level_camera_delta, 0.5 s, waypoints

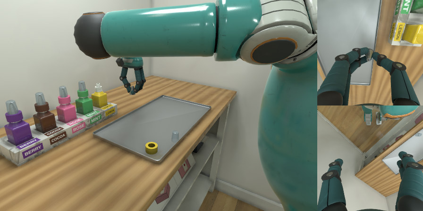R 415 9 703, 0 100 0, -95 0 -31, 126, tips 0 -75 146, 12 74 147, -12 74 147. L -95 246 736, 0 100 0, -87 0 50, 7, tips 0 13 145, 12 -11 146, -12 -11 146. Base. Camera 1170, 1 39 92, 100 -3 0

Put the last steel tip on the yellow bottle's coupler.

R500500500 L398460519500500500493t500493497i500508497m500504499 B500500500
